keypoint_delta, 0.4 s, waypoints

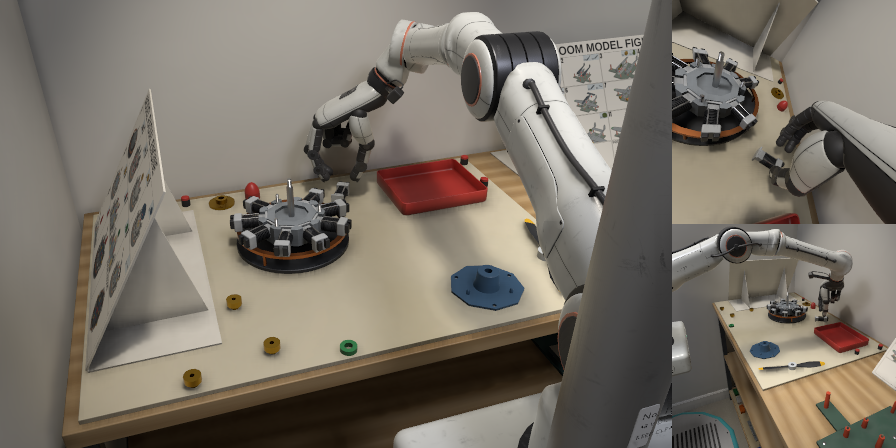R -1 559 1134, 0 100 0, -98 0 21, 39, tips 22 37 176, 33 98 178, 9 97 177, -14 57 93, -30 55 84. Base. Camera 628, -1 52 86, 100 2 0

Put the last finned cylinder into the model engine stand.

R501537500495500501504500499t500499500i500500501m500499501r500500501l500501500 B500500500
